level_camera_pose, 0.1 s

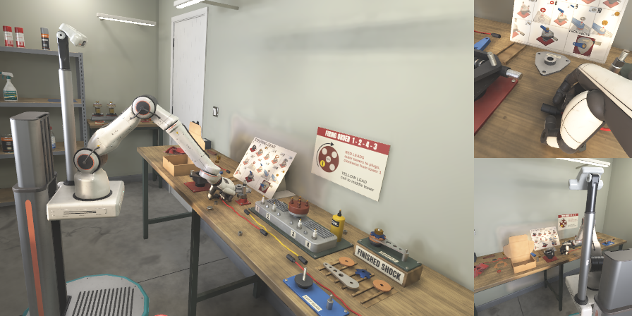R -52 682 1565, -24 88 40, 85 -1 52, 17, tips 24 39 154, 25 93 156, 9 62 105, -14 57 94, -30 56 85. Base. Camera 681, 2 27 96, 100 -8 0
R487671641476588540585499552017t500500500i500500500m500500500r500500500l500500500 B500500500

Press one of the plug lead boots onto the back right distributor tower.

R487671641476588540585500552008t500507500i500495500r500500501l501501500
